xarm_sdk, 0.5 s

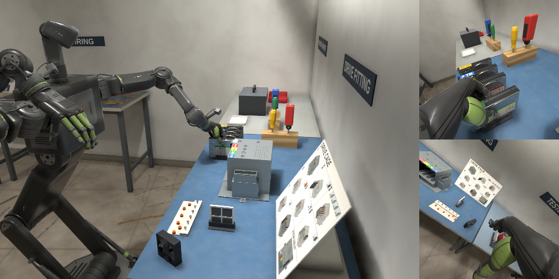R 311 -367 380, 0 0 -100, 100 0 0, 96, tips 15 -12 123, 21 106 124, 4 106 125, -13 107 122, -28 104 102. L 570 393 87, 45 0 -89, -7 -100 -4, 16, tips 15 -30 124, 21 -61 126, 4 -61 125, -13 -59 122, -28 -59 110. Base. Camera 828 -1040 676, -21 91 -37, 98 21 -3
right.set_servo_cartesian([310.6, -366.8, 379.5, -179.9, -0.1, 90.0])
right.set_gripper_position(850)
right.move_thumb(14.9, -12.0, 123.1)
right.move_index(21.1, 105.6, 124.2)
right.move_middle(3.9, 106.3, 125.3)
right.move_ring(-12.5, 106.7, 121.6)
right.move_little(-28.2, 104.3, 102.2)
left.set_servo_cartesian([569.6, 393.4, 87.3, -177.6, -26.6, -5.4])
left.set_gripper_position(138)
left.move_thumb(15.1, -30.3, 124.4)
left.move_index(20.9, -61.2, 125.5)
left.move_middle(4.1, -60.6, 125.1)
left.move_ring(-12.8, -58.6, 121.9)
left.move_little(-27.9, -58.8, 109.7)
base.move(0.0, 0.0, 0.0)

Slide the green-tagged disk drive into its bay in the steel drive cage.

right.set_servo_cartesian([310.8, -366.6, 379.6, -179.9, -0.1, 90.0])
left.set_servo_cartesian([569.8, 393.7, 107.2, -177.6, -26.6, -5.3])
left.set_gripper_position(0)
left.move_thumb(19.1, -64.6, 109.0)
left.move_index(19.9, -42.2, 117.5)
left.move_middle(4.1, -51.8, 121.3)
left.move_ring(-11.8, -54.0, 119.9)
left.move_little(-26.9, -55.6, 108.8)
base.move(0.0, 0.1, 0.0)
